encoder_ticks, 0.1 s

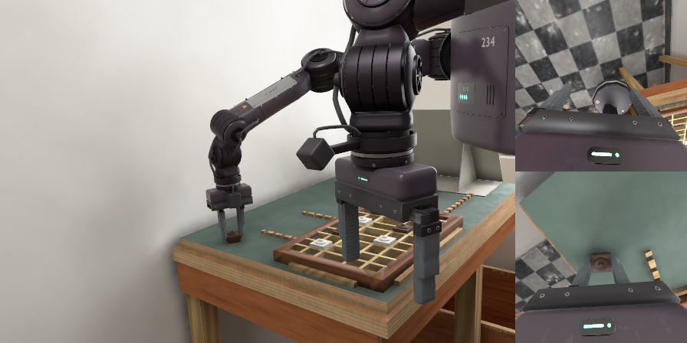R joints 90 27 -125 50 -61 22 13, 618 -309 51, 0 0 -100, -96 -28 0, 37. L joints 137 56 -142 99 -75 22 142, 477 373 236, 0 0 -100, 31 -95 0, 110. Torso joints 758. Base. Camera 655 824 462, -10 -97 -22, -99 12 -8
3076,2354,623,2618,1348,2297,2191,37,3604,2689,429,3176,1191,2297,3669,110,758,0,0,2048

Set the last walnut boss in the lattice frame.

3077,2352,623,2614,1346,2300,2189,27,3604,2689,429,3176,1191,2297,3669,110,758,0,0,2048
